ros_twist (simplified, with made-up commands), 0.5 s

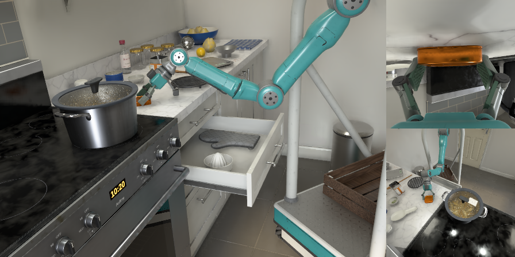R 1011 -379 932, 74 -18 -64, 23 97 0, 81. Camera 1402 973 1385, -38 -83 -40, -89 45 -8

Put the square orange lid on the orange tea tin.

twist: {linear: {x: -0.012, y: -0.012, z: 0.038}, angular: {x: 0.01, y: 0.00, z: -0.08}}
gripper: {position: 0.071}
